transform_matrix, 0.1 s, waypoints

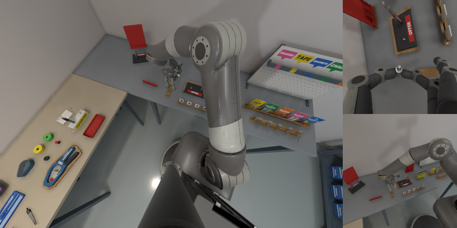R 504 427 140, 43 -29 -85, -88 9 -48, 9, tips 0 -19 158, 30 95 176, 0 13 160, -30 108 170. Base. Camera -11 185 817, 31 18 -93, 50 -87 0
matrix: -0.215 -0.875 0.434 0.504 -0.952 0.089 -0.292 0.427 0.216 -0.476 -0.853 0.140; gripper: 0.009; thumb: 0.000 -0.019 0.158; index: 0.030 0.095 0.176; middle: 0.000 0.013 0.160; ring: -0.030 0.108 0.170
base: 0.000 0.000 0.000

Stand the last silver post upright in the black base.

matrix: -0.065 -0.872 0.484 0.506 -0.936 -0.116 -0.334 0.418 0.347 -0.475 -0.809 0.142; gripper: 0.000; thumb: 0.000 -0.016 0.156; index: 0.030 0.095 0.177; middle: 0.000 0.007 0.157
